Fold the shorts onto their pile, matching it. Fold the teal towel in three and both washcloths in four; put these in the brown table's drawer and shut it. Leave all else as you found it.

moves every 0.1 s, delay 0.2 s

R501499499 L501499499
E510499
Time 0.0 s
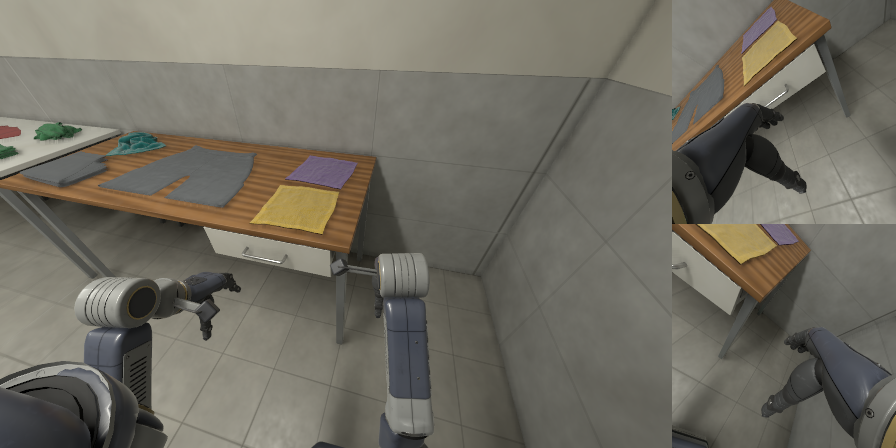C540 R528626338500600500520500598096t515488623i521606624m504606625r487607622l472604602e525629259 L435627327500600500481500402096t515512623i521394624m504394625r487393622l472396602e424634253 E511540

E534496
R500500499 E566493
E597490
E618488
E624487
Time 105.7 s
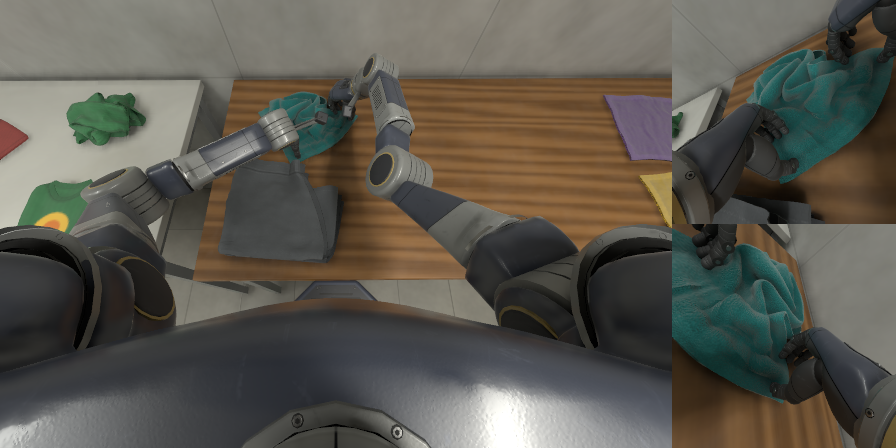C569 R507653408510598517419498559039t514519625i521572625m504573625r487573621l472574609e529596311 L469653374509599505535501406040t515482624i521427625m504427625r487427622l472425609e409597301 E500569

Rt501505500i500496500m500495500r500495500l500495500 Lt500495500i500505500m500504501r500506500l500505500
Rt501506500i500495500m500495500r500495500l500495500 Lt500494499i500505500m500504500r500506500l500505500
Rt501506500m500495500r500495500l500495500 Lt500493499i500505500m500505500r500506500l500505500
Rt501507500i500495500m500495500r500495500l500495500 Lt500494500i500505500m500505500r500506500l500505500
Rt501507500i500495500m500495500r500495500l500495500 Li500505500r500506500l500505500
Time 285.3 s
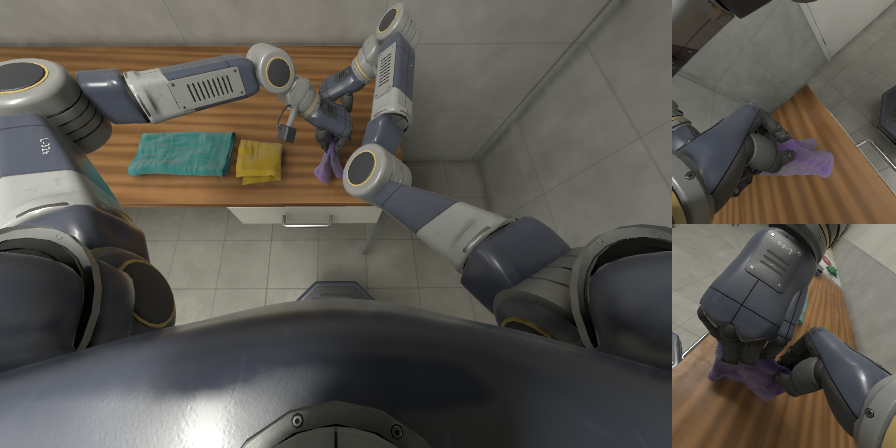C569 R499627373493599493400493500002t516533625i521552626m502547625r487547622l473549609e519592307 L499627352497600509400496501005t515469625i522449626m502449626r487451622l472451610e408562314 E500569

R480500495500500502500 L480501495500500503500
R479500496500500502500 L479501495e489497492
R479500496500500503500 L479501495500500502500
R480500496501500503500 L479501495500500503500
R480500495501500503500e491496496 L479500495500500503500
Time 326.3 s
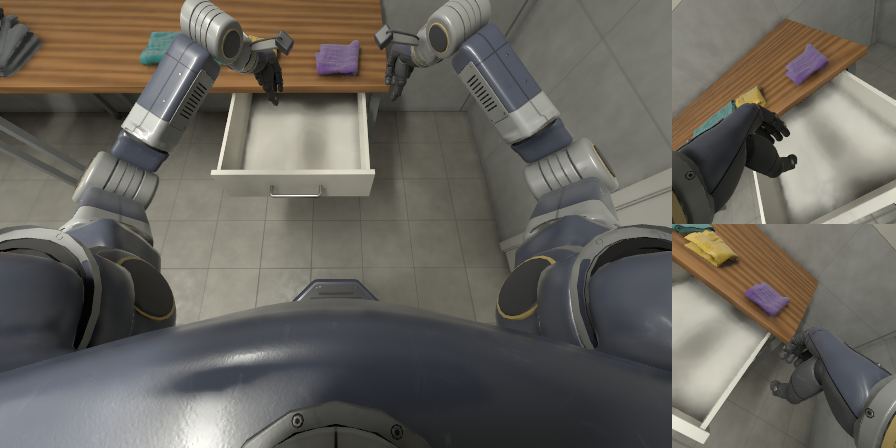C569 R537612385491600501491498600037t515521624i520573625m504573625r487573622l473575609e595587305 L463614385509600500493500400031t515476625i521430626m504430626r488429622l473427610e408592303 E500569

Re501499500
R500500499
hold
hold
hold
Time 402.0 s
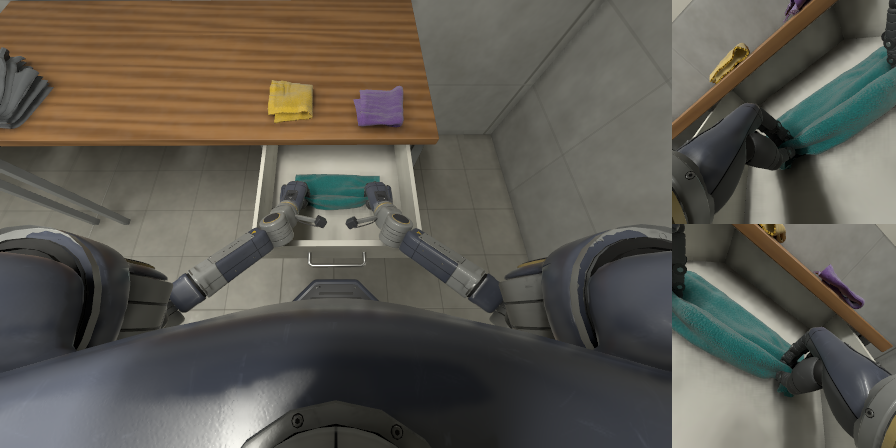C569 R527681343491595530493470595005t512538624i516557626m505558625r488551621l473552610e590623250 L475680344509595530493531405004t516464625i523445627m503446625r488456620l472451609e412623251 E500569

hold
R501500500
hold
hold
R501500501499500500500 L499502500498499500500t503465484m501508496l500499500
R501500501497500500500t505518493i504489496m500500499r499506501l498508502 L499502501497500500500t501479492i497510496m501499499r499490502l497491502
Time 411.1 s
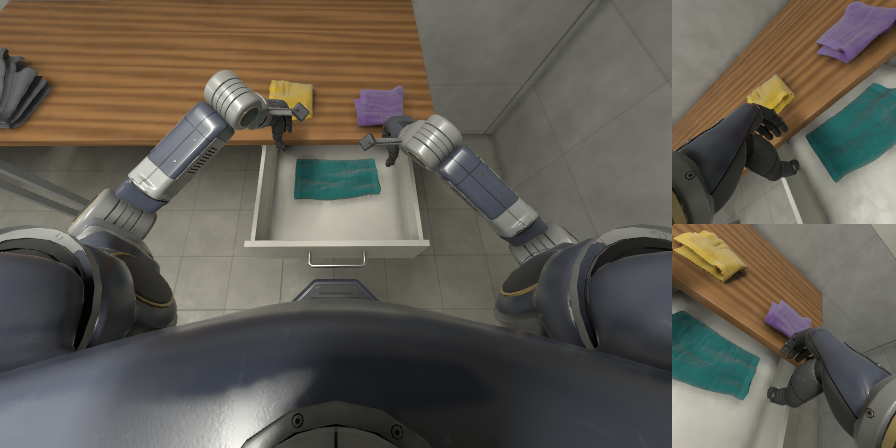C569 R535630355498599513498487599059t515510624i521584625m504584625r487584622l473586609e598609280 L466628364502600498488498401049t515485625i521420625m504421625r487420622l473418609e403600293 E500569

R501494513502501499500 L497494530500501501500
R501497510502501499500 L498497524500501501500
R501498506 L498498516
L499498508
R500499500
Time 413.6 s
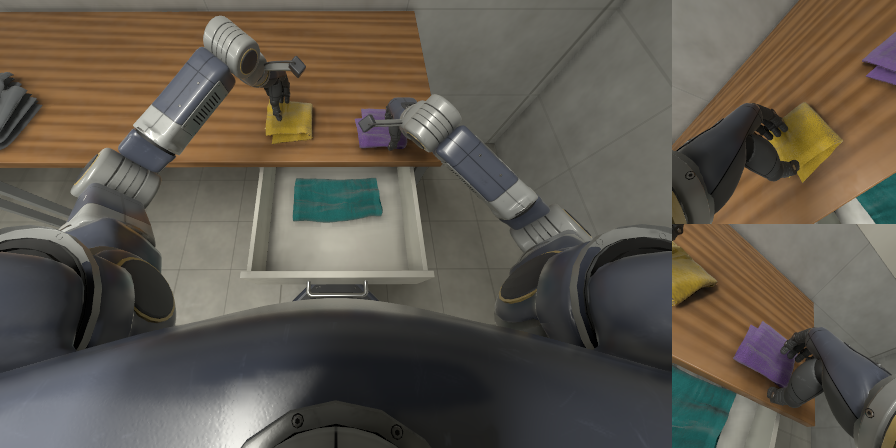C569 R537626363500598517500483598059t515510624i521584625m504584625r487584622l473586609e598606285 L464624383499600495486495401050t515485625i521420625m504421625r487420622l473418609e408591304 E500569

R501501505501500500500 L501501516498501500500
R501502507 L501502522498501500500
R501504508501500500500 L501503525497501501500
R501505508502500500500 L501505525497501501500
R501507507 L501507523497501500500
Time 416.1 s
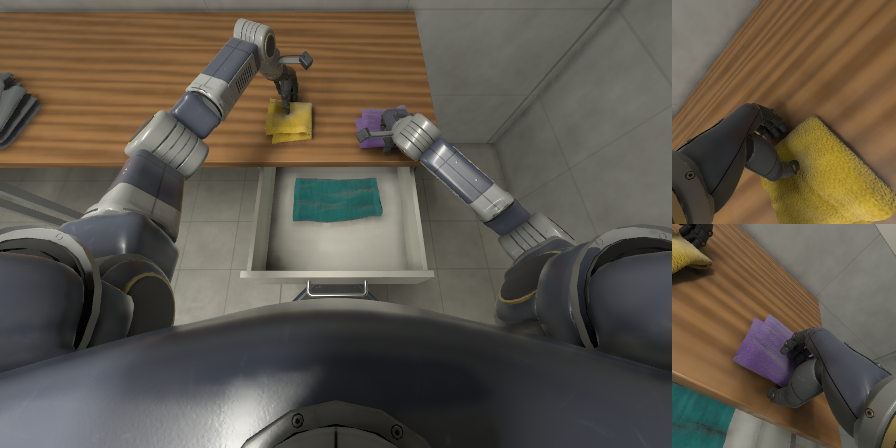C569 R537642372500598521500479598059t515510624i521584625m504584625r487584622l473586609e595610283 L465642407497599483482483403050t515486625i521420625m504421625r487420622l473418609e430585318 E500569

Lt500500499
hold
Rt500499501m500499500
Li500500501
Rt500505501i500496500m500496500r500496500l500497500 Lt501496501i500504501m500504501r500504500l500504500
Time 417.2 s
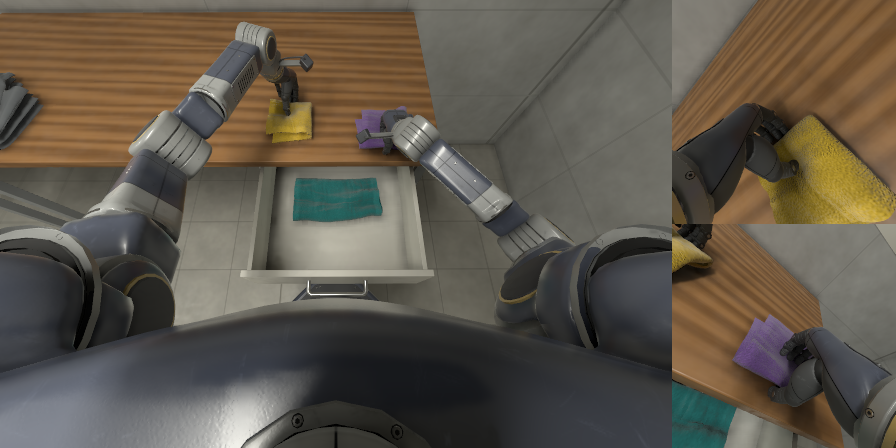C569 R537642373499598521500479598052t515512625i521579625m504579625r487579622l473581609e594611283 L465643407497598483482482403044t515485624i521425625m504426625r487425622l473424609e432585319 E500569

R500505500502500500500i500495500m500495500r500494500l500496500 L499502498499499500500t500501500i500505500m500505500r500505500l500505500
R500504500t500505500i500495500m500495500r500494500l500496500 Li500505500m500505500r500505500l500505500
Rt500505500i500495500m500495500r500494500l500496500 L500502498499500501500t500501500i500505500m500505500r500505500l500505500
R500504501502500499500t500505500i500494500m500495500r500494500l500496500 Li500505500m500505500r500505500l500505500
Rt500505500i500494500m500494500r500494500l500496500 Li500505500m500505500r500505500l500505500
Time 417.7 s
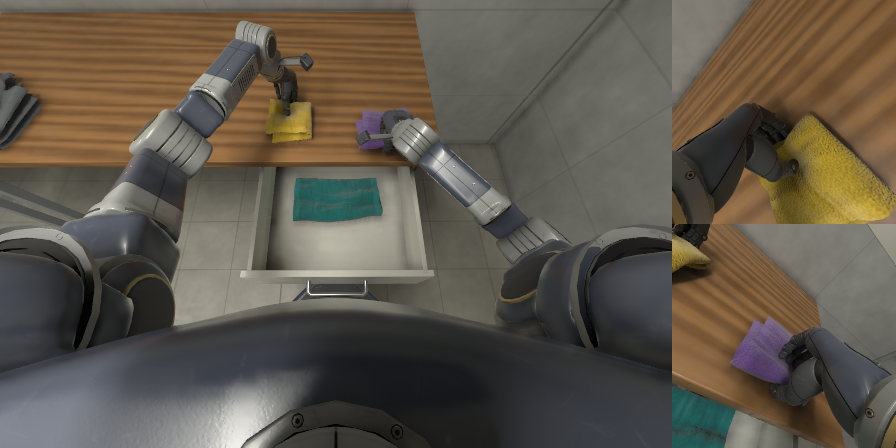C569 R537642373500597523500477597041t515516624i521572626m504572626r487571622l473575609e594612282 L465643407497598481483481403035t515484624i521433625m504434625r487433622l473432609e432585319 E500569

Rt500505500i500494500m500494500r500494499l500496500 L499501497i500506500m500505500r500505500l500505500
R500503500501500500500t500505500i500493500m500494500r500493499l500495500 L499501497499500500500i500506500m500505500r500505500l500505500
R500503500t500505500i500493500m500494500r500494499l500495500 Li500506500m500506500r500505500l500505500
R500503499501501500500t500505500i500492499m500494499r500495500l500494500 L500501497i500507500m500506500r500505500l500505500
R500503499501501500500t500506500i500492499m500494499r500495500l500494500 L500501497499500500500i500507499m500506499r500505500l500505500
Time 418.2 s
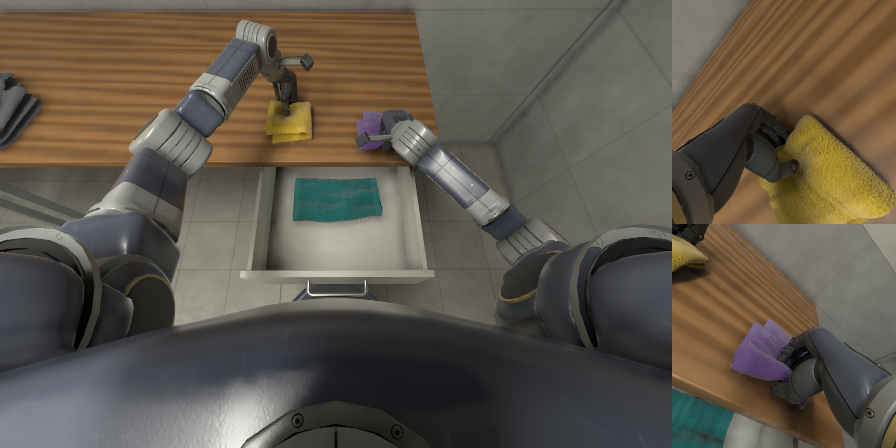C569 R537643374500597526500474597029t515522624i521566626m504565626r487562622l472569610e594612281 L465643406496598480483479404029t515484624i521440626m504441626r487441622l473440609e432585319 E500569

R499503499501500500500t500506500i500492499m500494500r500495500l500494500 L499501497i500507499m500506499r500506500l500505500
Rt500506500i500493499m500495500r500495500l500494500 Li500507499m500506500r500506500l500505500
R500502499501500500500t500507500i500497499m500494500r500494500l500494500 Lr500506500l500505500
Rt500508499m500493499r500494500l500494500 L499501497499500500500t500492500i500502499m500500499l500504500
Rt500504499m500493499r500493499l500494500 Lt501479497i499507497m500503497
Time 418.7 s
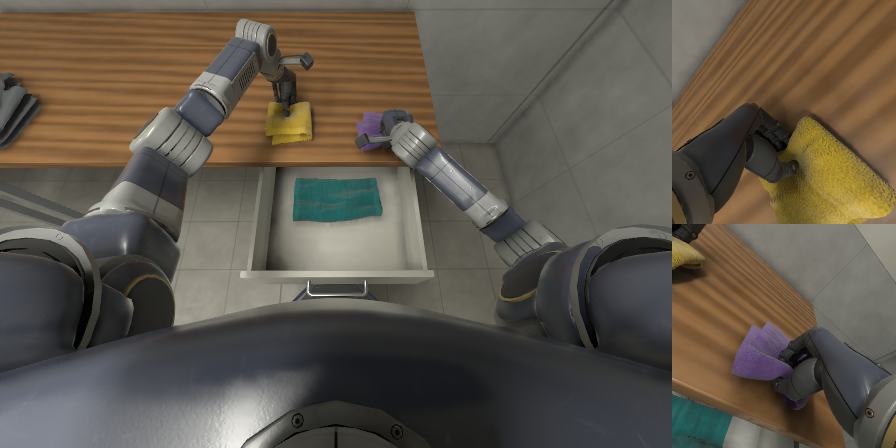C569 R537643374500596528500472596017t515527625i521559626m504558626r487556622l472560610e593613280 L465643405496598478483478404021t515485624i521449626m504449625r487449622l473447609e432584319 E500569

R499503499500500500500t500511497i499493498m500496498r500497499 L500501497t502467493i499512495m500507496
R499503499501500500500t502523493i499487496m500494497 L500501498499500500500t504461488i498515493m501510496
Rt503534487i499481493m501491495r501499499 L499501498t504465488
R500503499500500501500t504535485i499481492m501490495 L499501498t504465487i500515492m501508496
R500503500500500501500r501498499l501499500 Lm499509496
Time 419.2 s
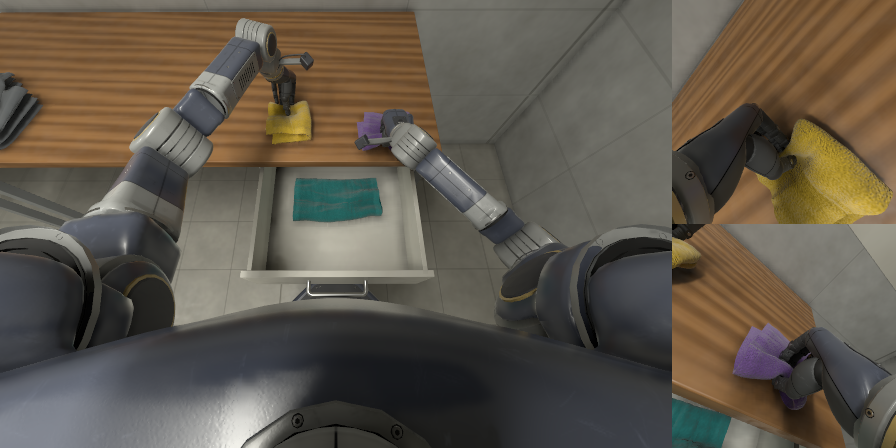C569 R537642375501595530500470595012t515530625i521557626m504556626r487551622l472552610e593613280 L465643405496597477483476404006t515476624i518455624m504454624r487452622l473451609e433584319 E500569

Rt503533485i497482492m500489495r500497500
Lt503466487
Rt503533485i498481492l500499500
hold
R500502499m501489495r501497499 L500501498
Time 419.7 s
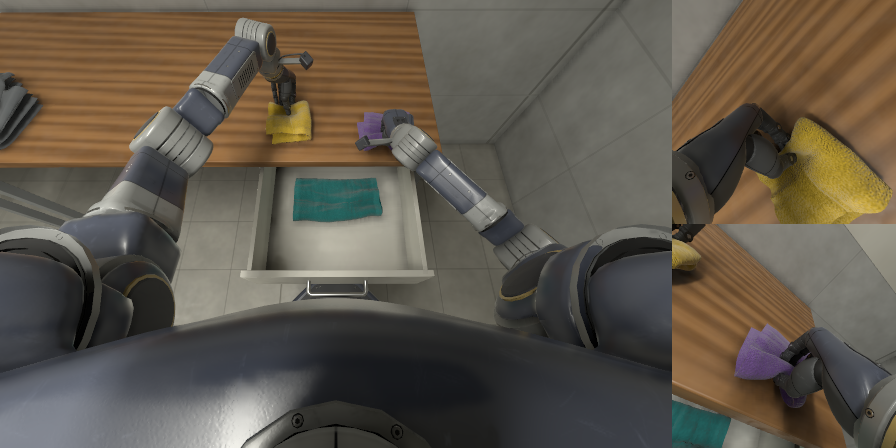C569 R537642375500595531500469595008t514533624i519556625m504556626r487551623l473551610e593614279 L465643405496597477483476404005t516474624i522453624m508453625r487452622l473451609e433584319 E500569

R499498500t504534485i498481492m501488495l500499500 L500497497e497497501
R499493501 L500493496
R499487501i497481492r500497499e504493509 L499487495500500500500
R500482502e504491512 L499482494
R500480503499500500500t503535485i497480492e503489514 L499480493
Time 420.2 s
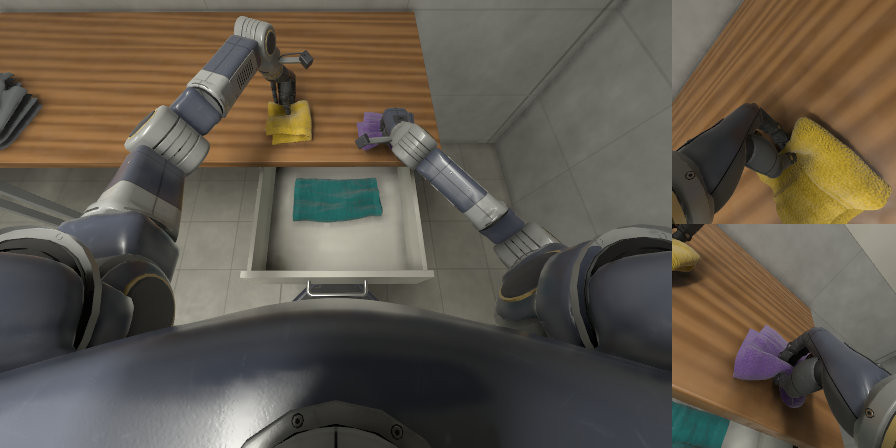C569 R537641375500595531500469595007t516533624i523555626m504555626r487550623l472550610e593613280 L465642404496597477483476404005t516473624i522453625m508453625r487452622l473451609e431584319 E500569

R499480504498500500500i498480491e502488515 L499481492501500500500
R499481505498500500500m500488494e501488516 L499482492
R500483505497500500500i499479491e501487516 L498482491501500500500
R501484505497500500500e501488515 L498483491
R500486505498500500500e500489513 L498486492501500500500
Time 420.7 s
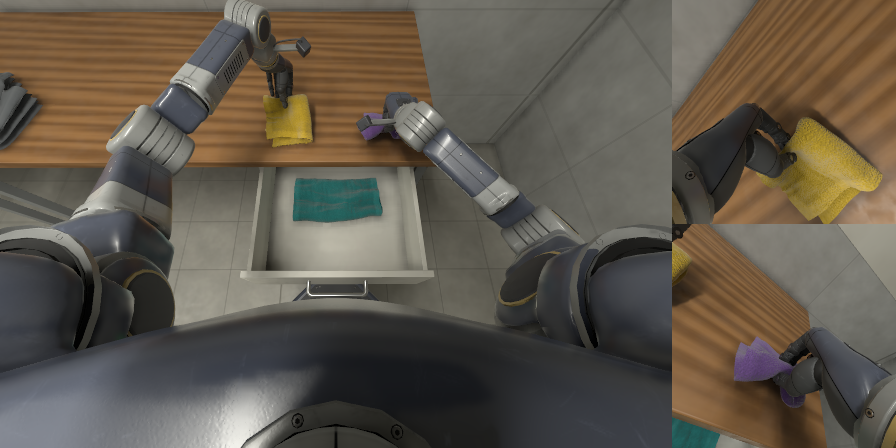C569 R537631377500596529500471596007t515533625i520555626m504555626r487549623l472550610e595607287 L464632401496597478483477404005t516473624i522453625m508453625r487453622l473451609e425582317 E500569

R500490504498501500500t505536484m502488495 L500489494
R500492502 L500492495
L500495497500500499500
Rm500488494
R499499499
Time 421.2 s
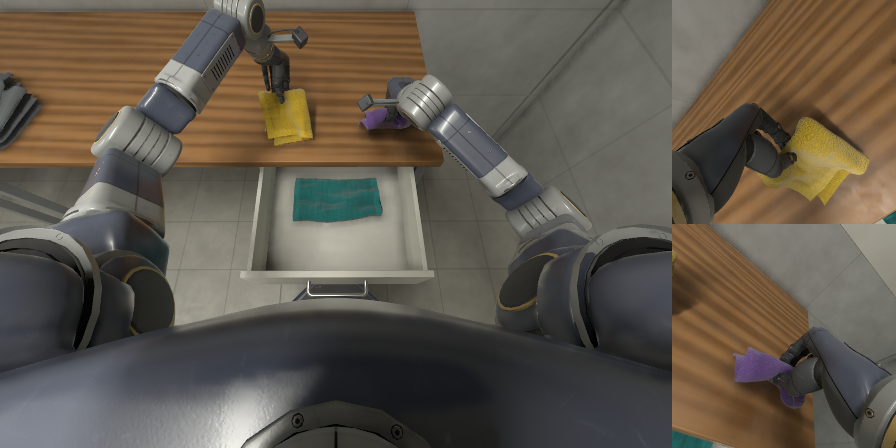C569 R537625380500597524501476597007t515532625i519555626m504554626r487549623l472550610e596602293 L464625397496598479483479404005t516473624i522453625m508453625r487453622l473451609e421581316 E500569

Ri500479491
hold
hold
hold
Rm503488494
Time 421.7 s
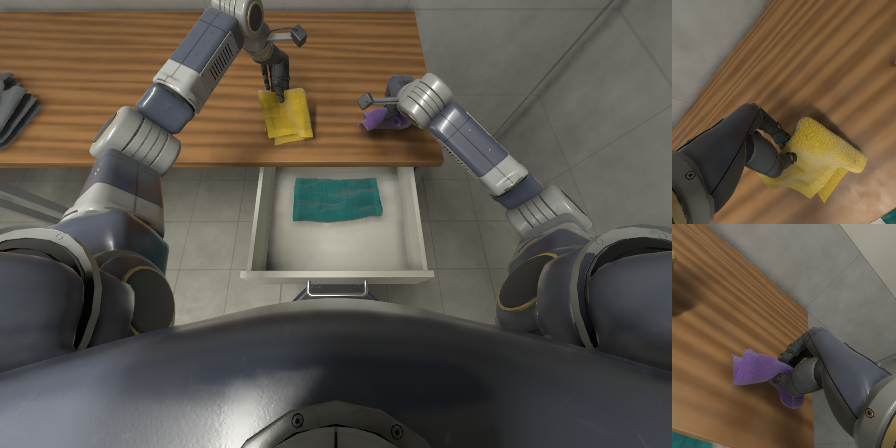C569 R537624380500597525501475597007t516532625i523554626m502554626r487549623l472550610e595602293 L464625397497598479483479404005t516473624i522453625m508453625r487453622l473451609e421582316 E500569

hold
hold
Ri495480491
hold
hold
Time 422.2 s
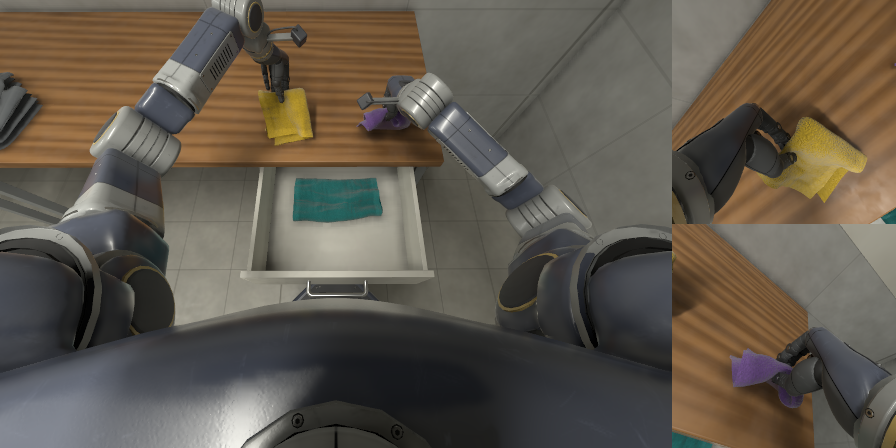C569 R537624380500597525501475597006t517532625i524554626m505554626r487549622l472550610e595602293 L464625397497598479483479404005t516473624i522453625m508453625r487453622l473451609e421582316 E500569

hold
hold
R500496501499500500500 L499495496501500500500
R500492502 L499489493
R500488502499500500500 L499484491501501500500
R500486502498500500500 L499480490502501500500
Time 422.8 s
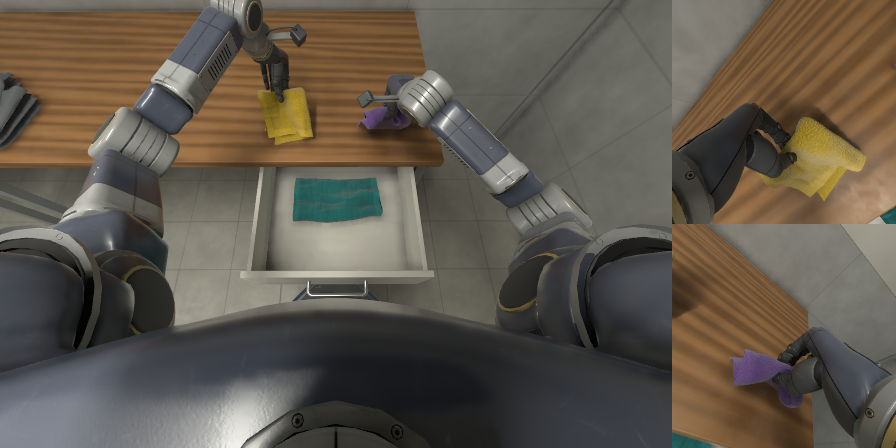C569 R537623381500597524501476597006t516533625i522554627m505554626r487549622l472550610e595602293 L463624396496598480483480404005t516473624i522453625m508453625r487453622l473451609e420582316 E500569

R501484502498500500500 L498479490502501500500
R500484501498500500500 L498479491501502499500e491492498
R500484499498500500500 L497479490501502499500
R500485498498500500500 L497480491502502500500
R500486498498500500500 L497481492502503500500
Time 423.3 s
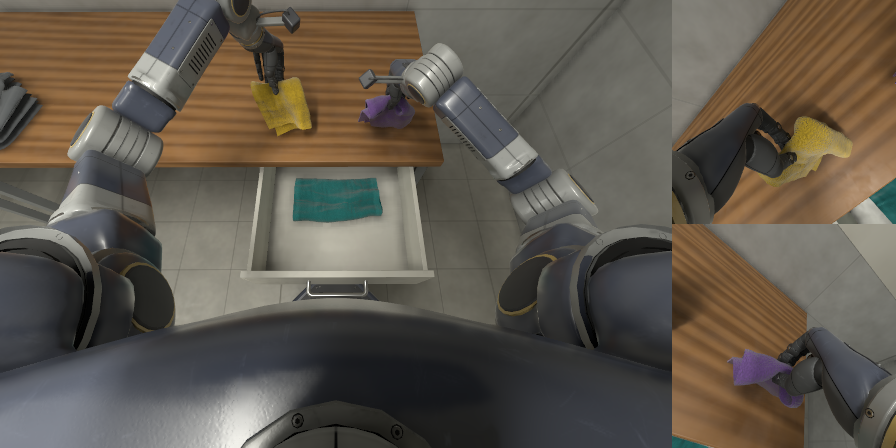C569 R537616382500598521501479598006t516533625i522554626m505554626r487549622l472550610e595597298 L463613392497599483480483403005t516473624i522453625m508453626r487453622l473451609e415579314 E500569

R500487497e501489507 L497483493501503499500
R500490497499500500500 L497487494501502499500
R500493497499500500500 L498491495
R500496498 L500495497500501500500
hold
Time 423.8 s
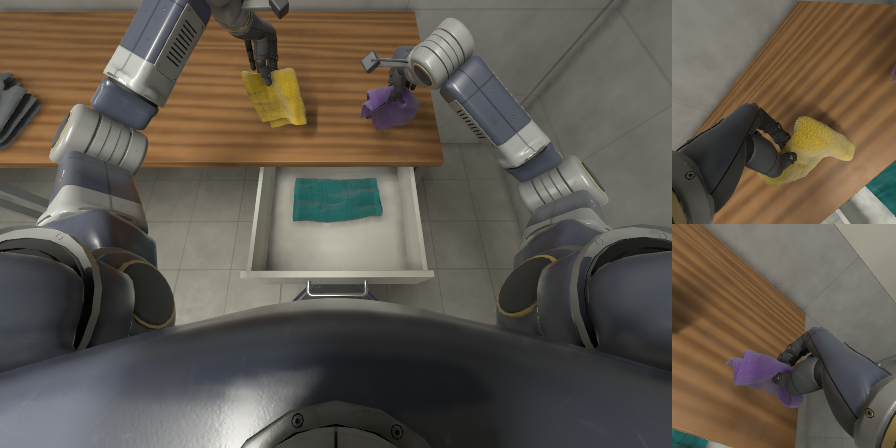C569 R537609381500598518501482598006t516533625i522554626m505554626r487549622l472550610e596592301 L461604388497599486476486404005t517472624i522452625m508453626r487453622l473451609e411577312 E500569

hold
L500499499
hold
hold
hold
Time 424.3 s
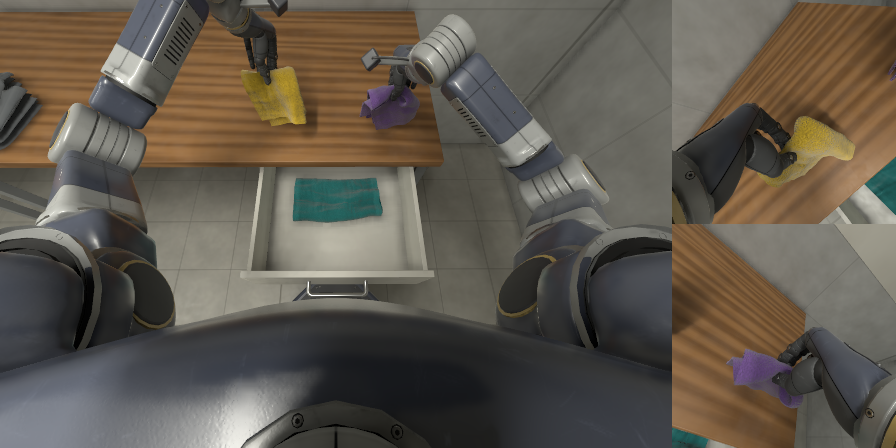C569 R537609381500598518500482598006t516533625i522554626m505554626r487549622l472550610e596592301 L461604388497599486476486404005t517472624i522452625m508453626r487453622l473451609e411577312 E500569

hold
hold
hold
hold
hold
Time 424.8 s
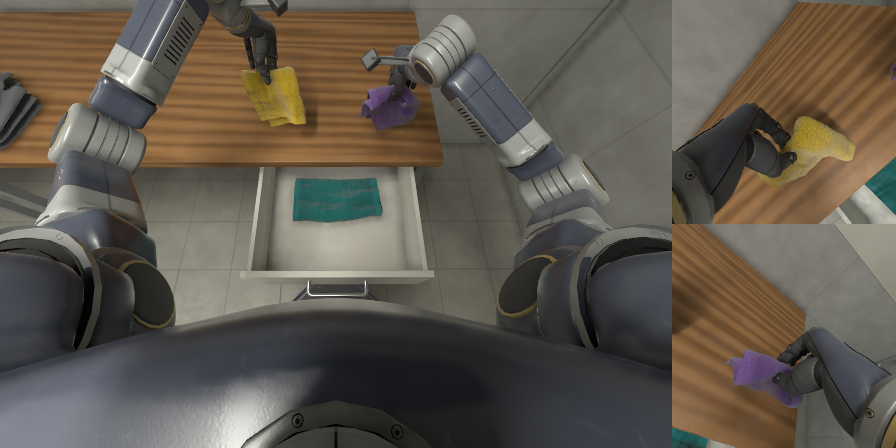C569 R537609381500598518500482598006t516533625i522554626m505554626r487549622l472550610e596592301 L461604388497599486476486404005t517472624i522452625m508453626r487453622l473451609e411577312 E500569

hold
hold
hold
hold
hold
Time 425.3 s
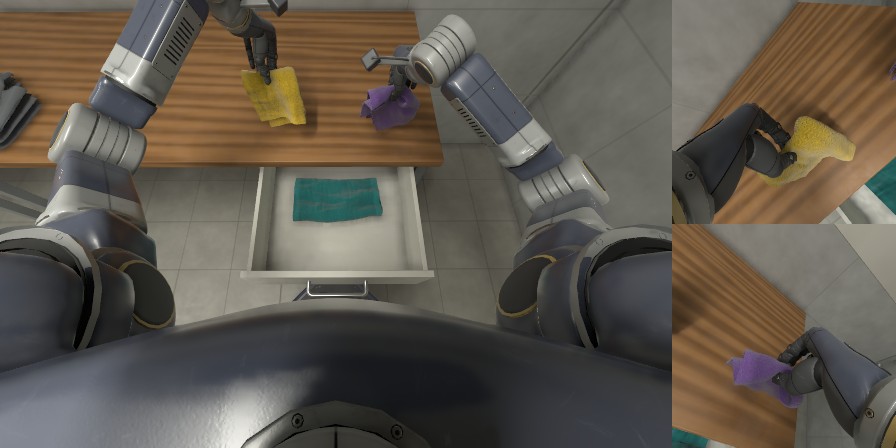C569 R537609381500598518500482598006t516533625i522554626m505554626r487549622l472550610e596592301 L461604388497599486476486404005t517472624i522452625m508453626r487453622l473451609e411577312 E500569

hold
hold
hold
hold
hold
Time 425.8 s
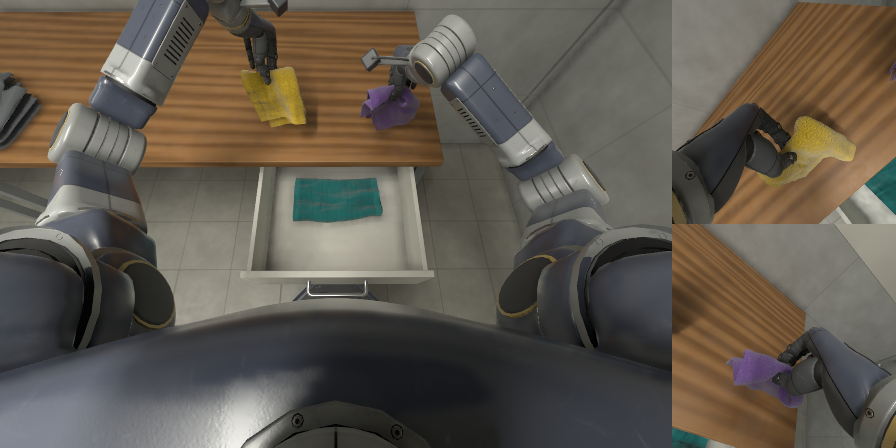C569 R537609381500598518500482598006t516533625i522554626m505554626r487549622l472550610e596592301 L461604388497599486476486404005t517472624i522452625m508453626r487453622l473451609e411577312 E500569

hold
B492501500
B477501500
B462502500
B454503499
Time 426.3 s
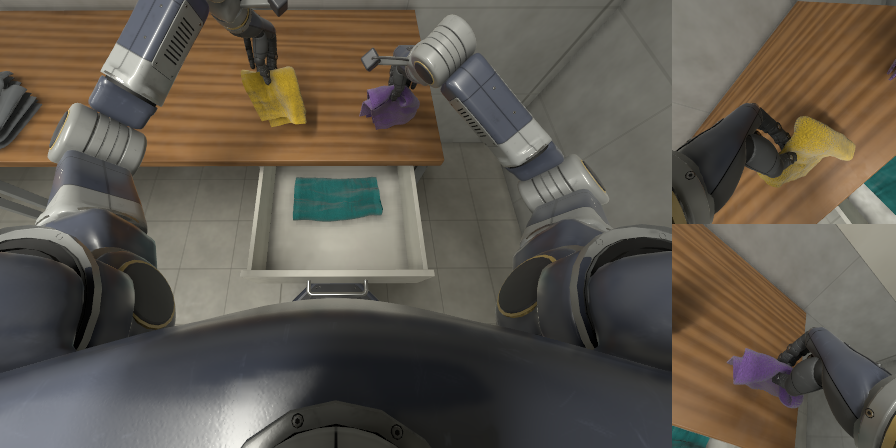C569 R537610380500599517500483599006t516533625i522554626m505553626r487549622l472550610e596592300 L461604387497599486476485404005t517472624i522452625m508453626r487453622l473451609e411577312 E500569

B455503499
B465502500
B482501500
hold
hold
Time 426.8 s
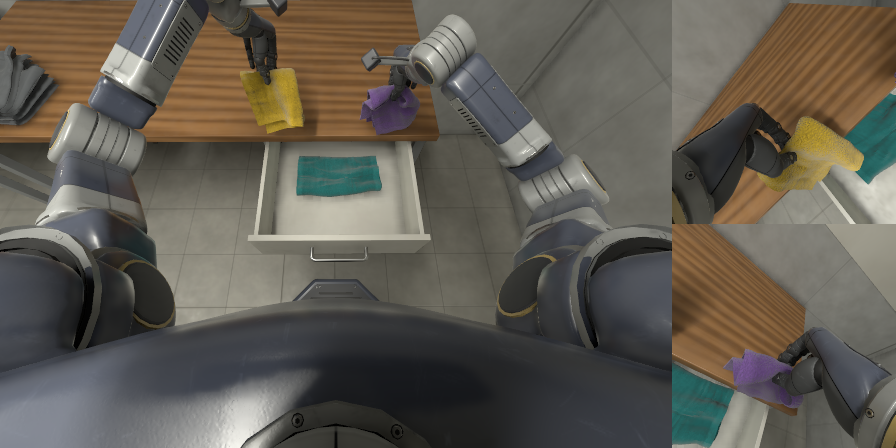C568 R537608382500598519500481598006t516533625i522554626m505554626r487549622l472550610e596592305 L461603389497599487476487404005t517472624i522452625m508453626r487453622l473451609e411577317 E500569

R500501502499500500500
hold
R500495493
hold
hold
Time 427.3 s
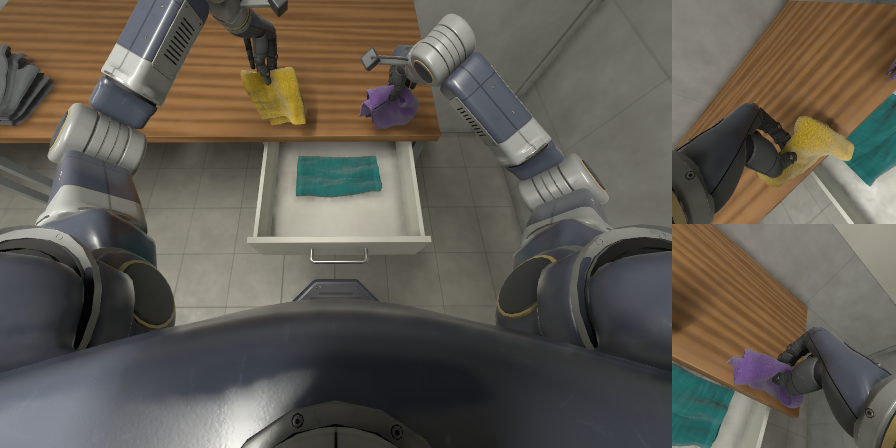C569 R537609380500599517500483599006t516533625i522554626m505553626r487549622l472550610e596592301 L461604388497599486476486404005t517472624i522452625m508453626r487453622l473451609e411577312 E500569

hold
hold
hold
hold
hold
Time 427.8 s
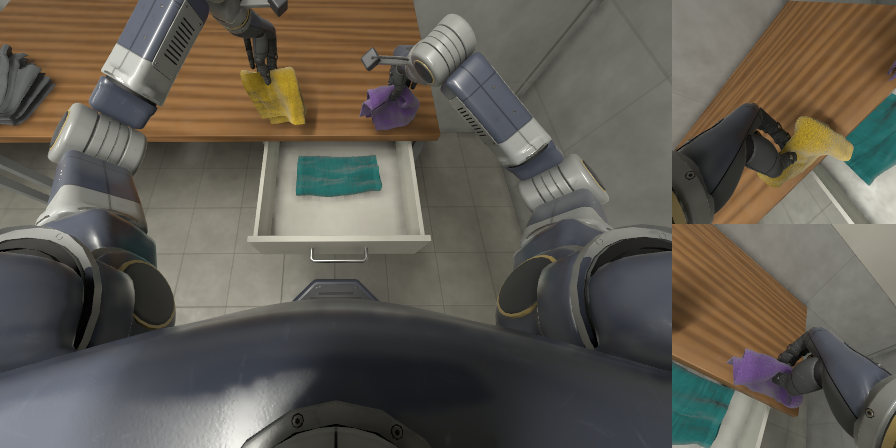C569 R537609381500599517500483599006t516533625i522554626m505553626r487549622l472550610e596592301 L461604388497599486476486404005t517472624i522452625m508453626r487453622l473451609e411577312 E500569

hold
hold
hold
hold
hold
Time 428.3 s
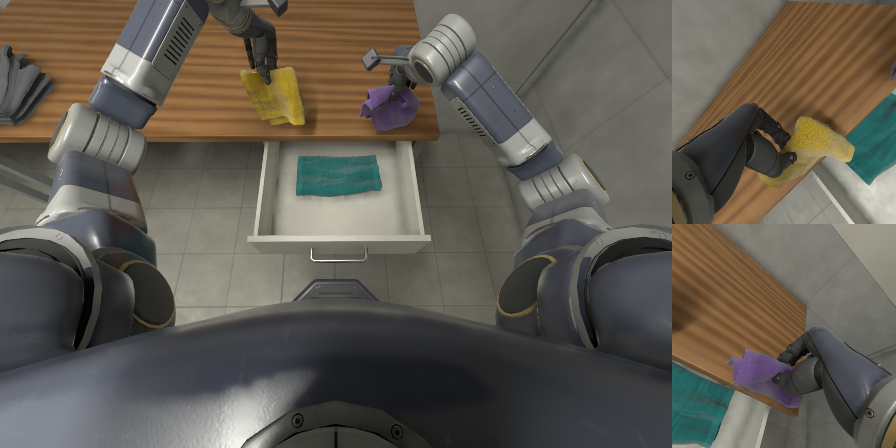C569 R537609381500599517500483599006t516533625i522554626m505553626r487549622l472550610e596592301 L461604388497599486476486404005t517472624i522452625m508453626r487453622l473451609e411577312 E500569

hold
hold
hold
hold
hold
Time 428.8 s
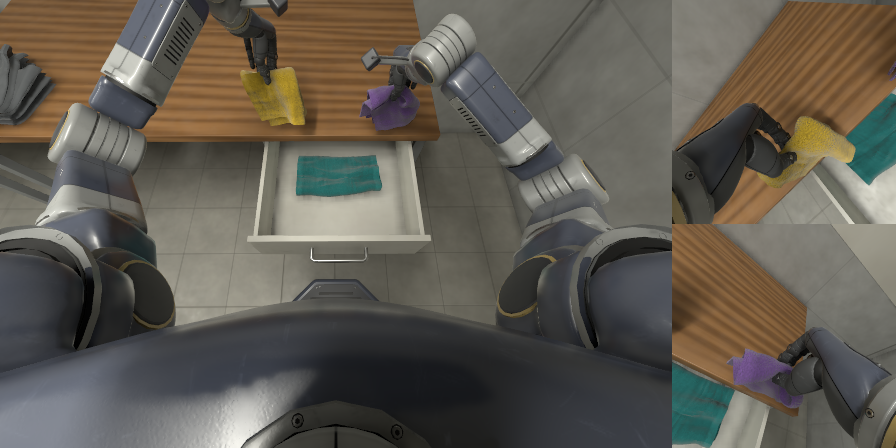C569 R537609381500599517500483599006t516533625i522554626m505553626r487549622l472550610e596592301 L461604388497599486476486404005t517472624i522452625m508453626r487453622l473451609e411577312 E500569

hold
hold
hold
hold
hold
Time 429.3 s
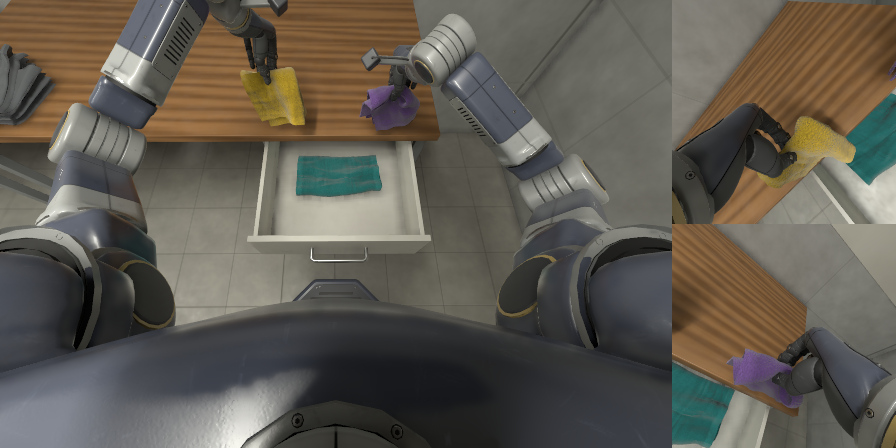C569 R537609381500599517500483599006t516533625i522554626m505553626r487549622l472550610e596592301 L461604388497599486476486404005t517472624i522452625m508453626r487453622l473451609e411577312 E500569

hold
hold
hold
hold
hold
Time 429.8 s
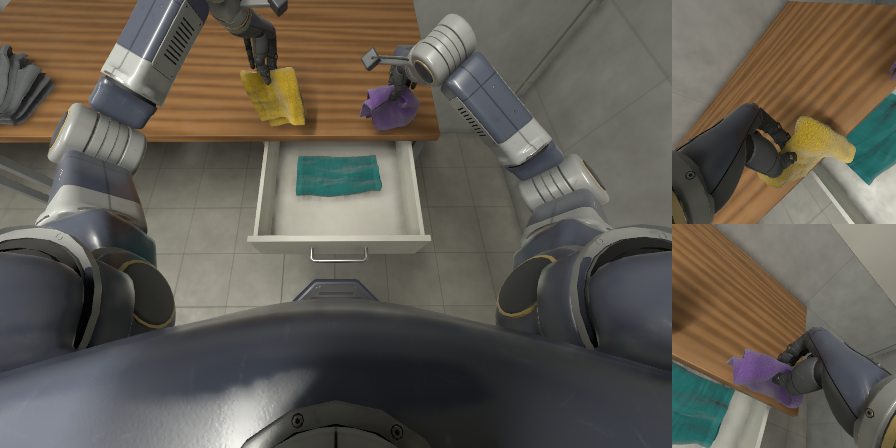C569 R537609381500599517500483599006t516533625i522554626m505553626r487549622l472550610e596592301 L461604388497599486476486404005t517472624i522452625m508453626r487453622l473451609e411577312 E500569

hold
hold
hold
hold
hold
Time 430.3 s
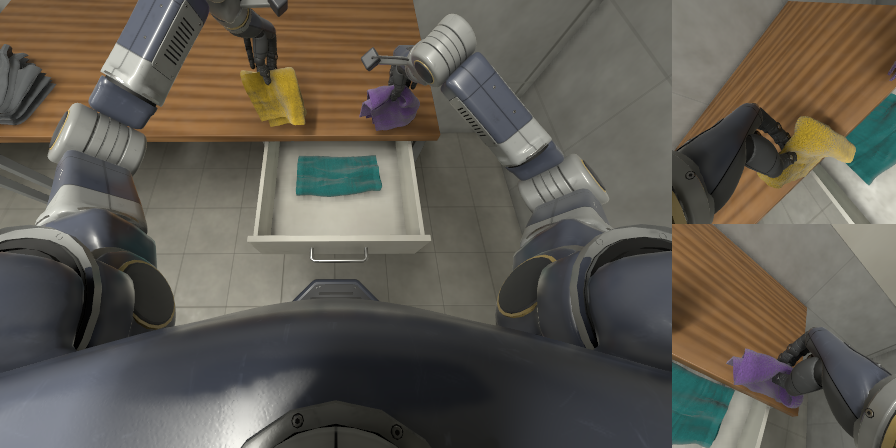C569 R537609381500599517500483599006t516533625i522554626m505553626r487549622l472550610e596592301 L461604388497599486476486404005t517472624i522452625m508453626r487453622l473451609e411577312 E500569

hold
hold
L492499493500504500500
L483499486500508500500
L474500480500511500500
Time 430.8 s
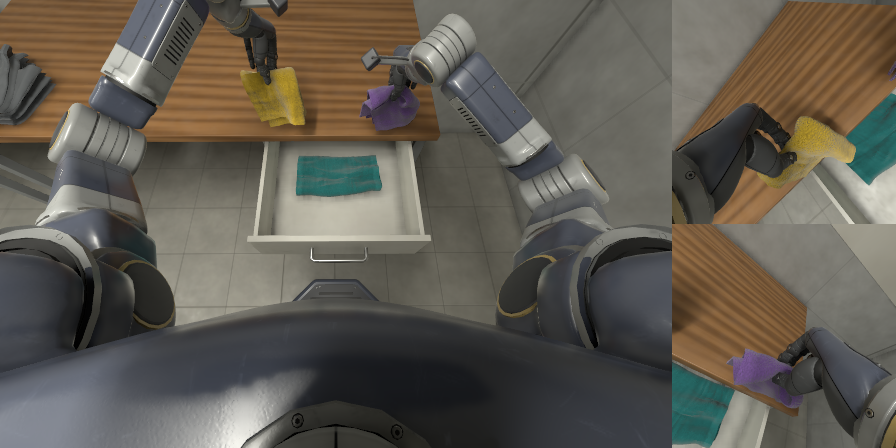C569 R537609381500599517500483599006t516533625i522554626m505553626r487549622l472550610e596592301 L461604388497599486475486404005t517472624i522452625m508453626r487453622l473451609e411577312 E500569

L470500475500514500500
L469500473500516500500
L471501473500516500500
L474501474500516500500e482507478
L476502474499516500500e484505479
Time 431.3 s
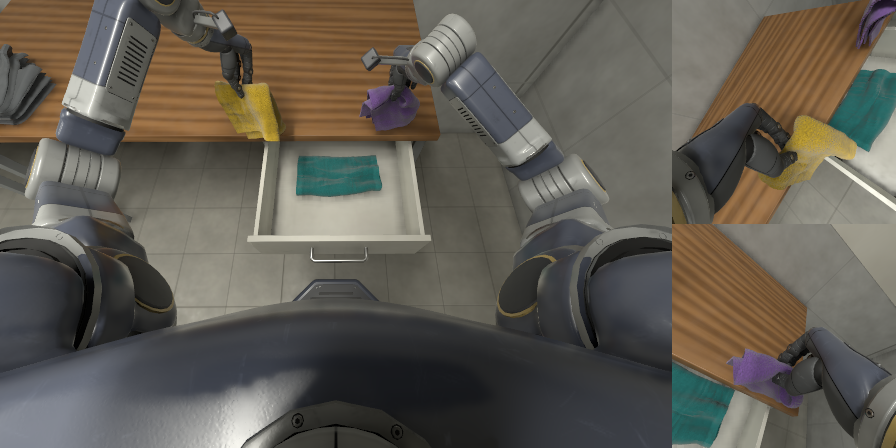C569 R537609381500599517500483599006t516533625i522554626m505553626r487549622l472550610e596592301 L446604376493599488452486413005t518472624i522452625m508453626r487453622l473451609e400582302 E500569

L478502473499515500500e487506480
L482502473500515500500e490507481
L485502473500516500500e492507483
L488503473499516500500e493506484
L491504471499516501500
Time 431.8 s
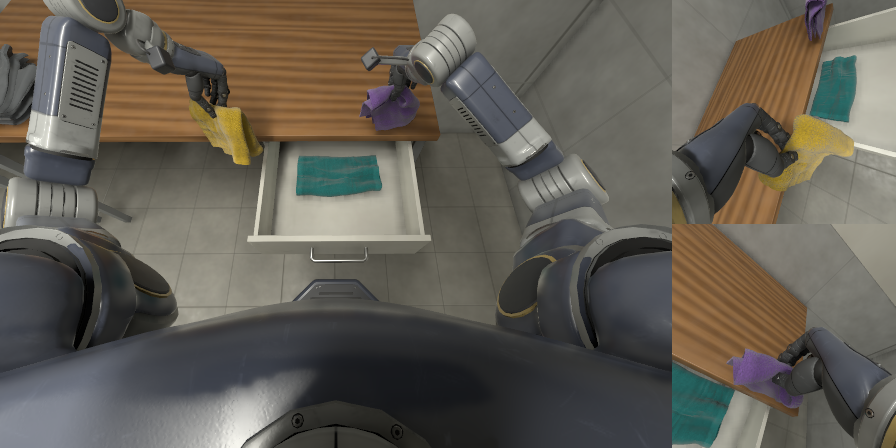C569 R537609381500598517500483598006t516533625i522554626m505553626r487549622l472550610e596592301 L433606362490599491428487432005t519472624i522452625m508453626r487453622l473451609e391587290 E500569

L492505469499516503500
L493508466498516503500
L494510465498517503500
L495512465499517503500e493505479
L495514466499516503500e489497476
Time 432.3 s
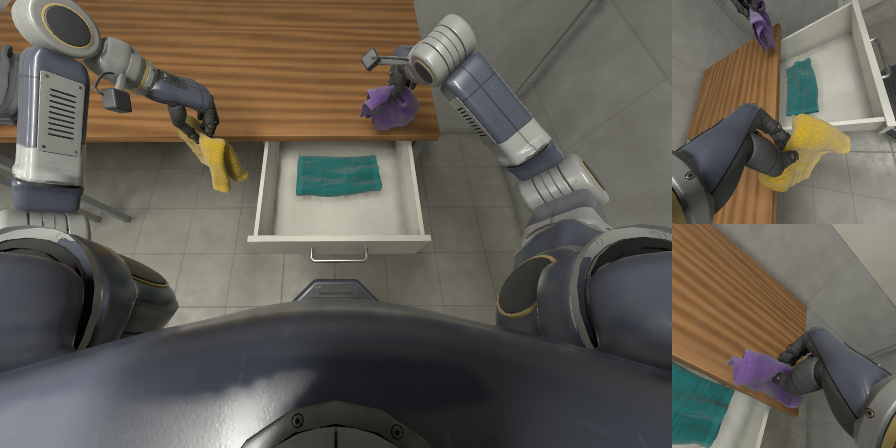C569 R537609381500599517500483599006t516533625i522554626m505553626r487549622l472550610e596592301 L428609345484598493411483457004t520472624i522452625m508454625r487453622l473451609e388591280 E500569

L496516469498516503500e490495478
L497516473498516503500e491492482
L498517480498516503500e494495488
L500519487499516503500e499501495
L505522493499510504500
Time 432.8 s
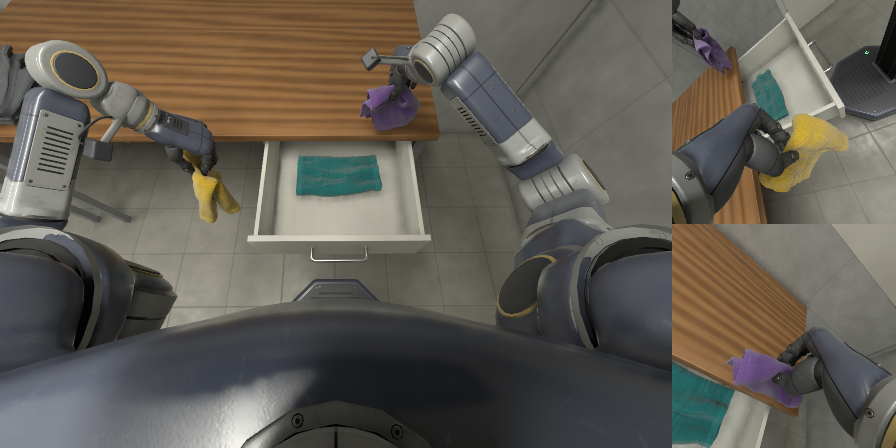C569 R537609381500598517500483598006t516533625i522554626m505553626r487549622l472550610e596592302 L425618329477597498404476487004t521472624i522452625m507454625r487453622l473451609e383591267 E500569

L510523497499504505500
L515524499500501504500
L518523499500500504500
L516519499500500504500
L512514499
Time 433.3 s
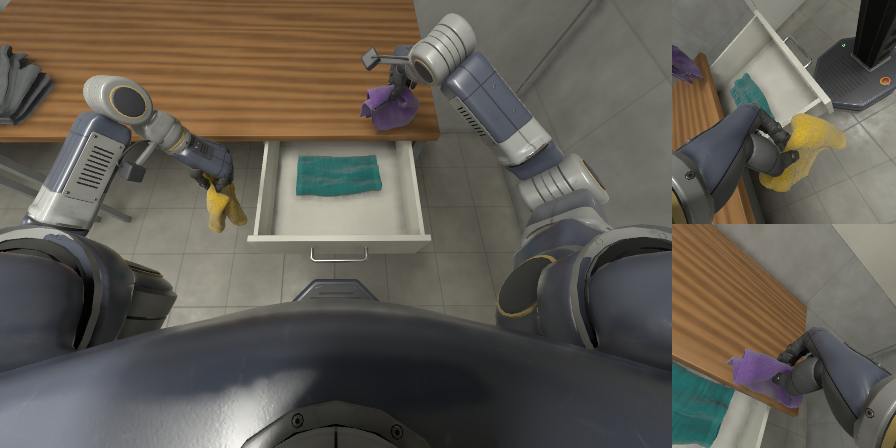C569 R537609381500599517500483599006t516533625i522554626m505553626r487549622l472550610e596592302 L429631327469595500405469500004t521472624i522452625m507455625r487453622l473451609e385594266 E500569

L507507499
hold
hold
hold
L501499499500500501500
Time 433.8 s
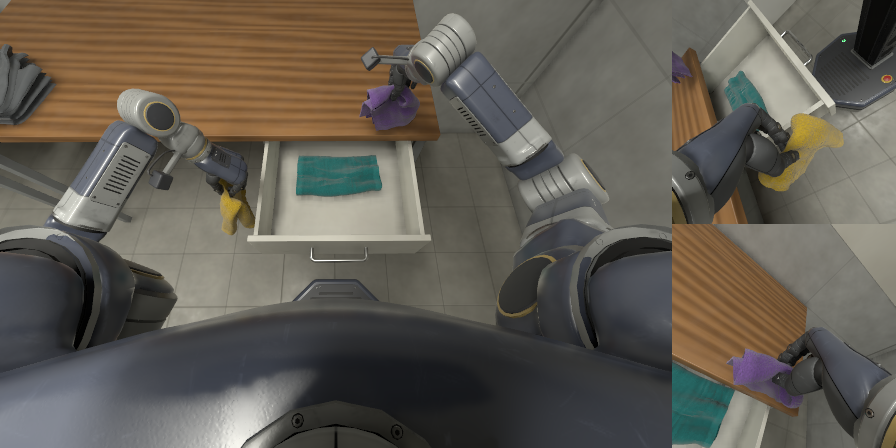C569 R537609381500599517500483598006t516533625i522554626m505553626r487549622l472550610e596592302 L434636327467594500406467500004t521472624i522452625m507455625r487453622l473451609e387597268 E500569

hold
hold
hold
hold
hold
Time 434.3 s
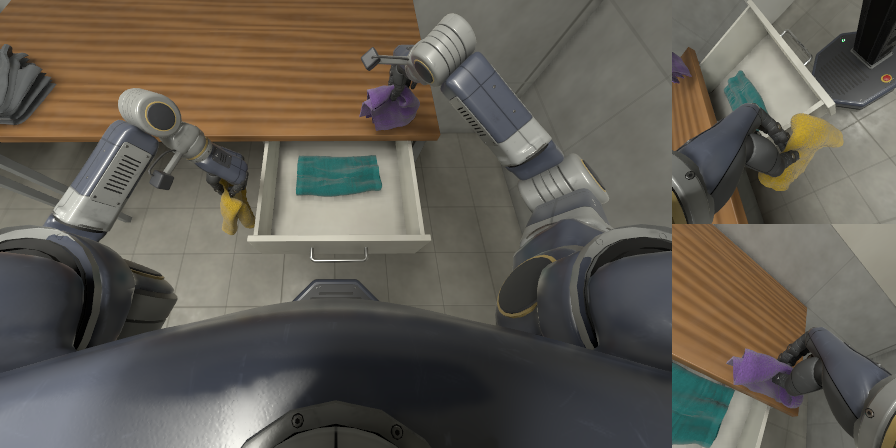C569 R537609381500599517500483599006t516533625i522554626m505553626r487549622l472550610e596592302 L434636327466594500406466500004t521472624i522453625m507455625r487453622l473451609e387597268 E500569

hold
hold
hold
hold
hold
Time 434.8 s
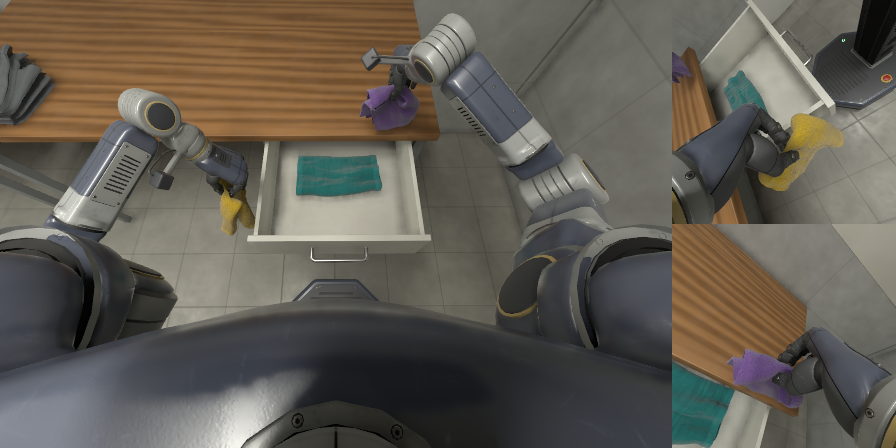C569 R537609381500599517500483599006t516533625i522554626m505553626r487549622l472550610e596592302 L434636327466594500406466500004t521472624i522453625m507455625r487453622l473451609e387597268 E500569

hold
hold
hold
hold
hold
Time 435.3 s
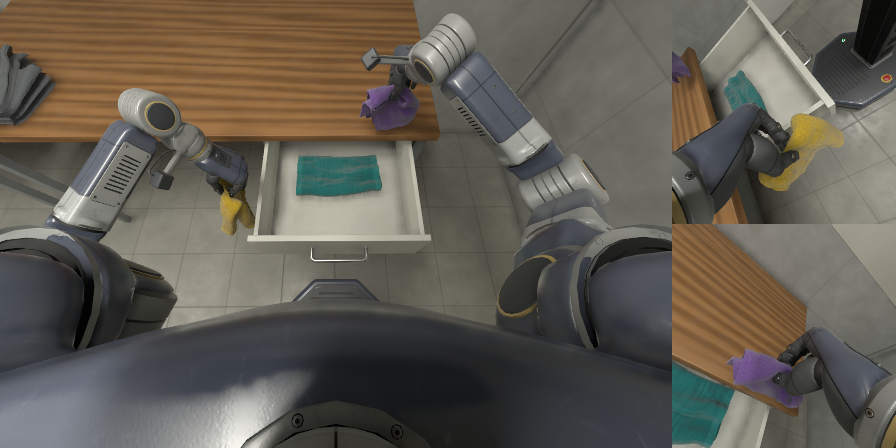C569 R537609381500599517500483599006t516533625i522554626m505553626r487549622l472550610e596592302 L434636327466594500406466500004t521472624i522453625m507455625r487453622l473451609e387597268 E500569

L504501499
L509503499500500501500
L514506500500500502500
L517507501500501503500e504500512
L518507500500501503500e504500513
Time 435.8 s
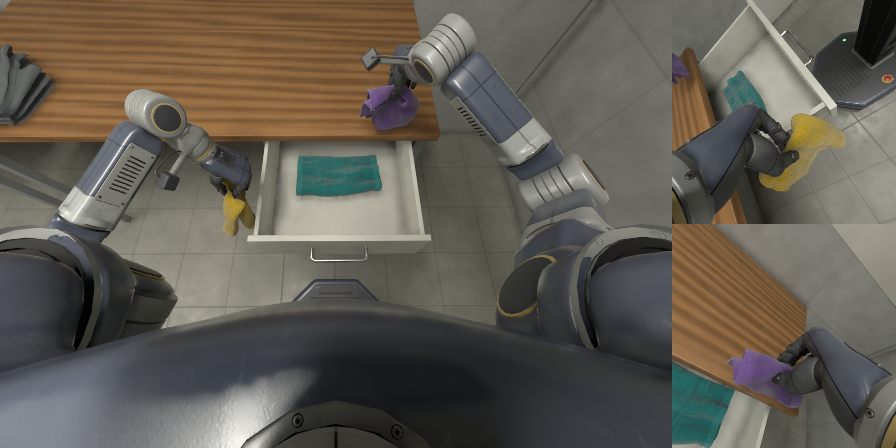C569 R537609381500599517500483598006t516533625i522554626m505553626r487549622l472550610e596592302 L436637327465594500406465500004t521472624i522453625m507455625r487453622l473451609e388598269 E500569

L518508500501500503500e506502512
L517509500e507503512
L517508499500500502500
L517509499500500503500
L517509499500500503500
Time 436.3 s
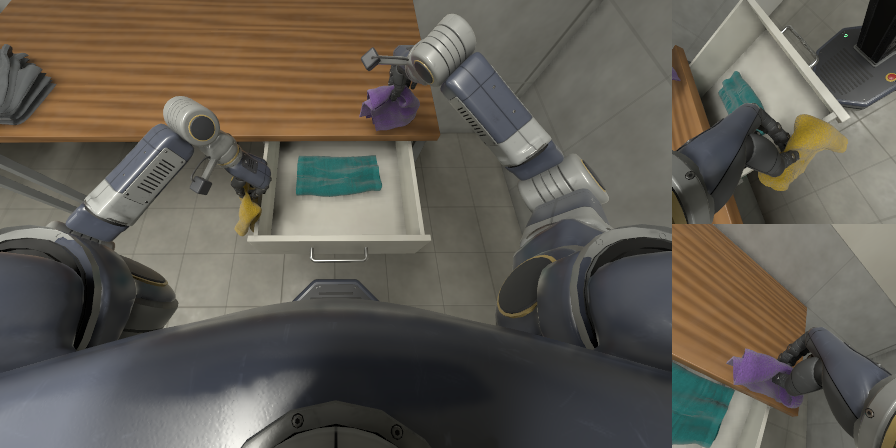C569 R537609381500599517500483599006t516533625i522554626m505553626r487549622l472550610e596592302 L445642327461592500408461500004t521472624i522453625m507455625r487453622l473451609e390598275 E500569

L517509499500500502500
L516510499500500502500
L516510499500500503500
L516510499501500503500
L516510499501500502500
